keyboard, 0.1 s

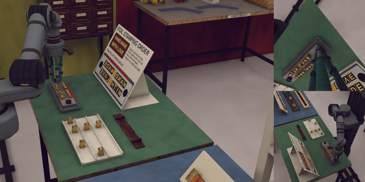R -379 817 1660, 0 100 0, -35 1 94, 23. Base. Camera 853, 1 47 88, 100 -2 0

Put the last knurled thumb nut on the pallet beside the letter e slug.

> s1 e12 x9
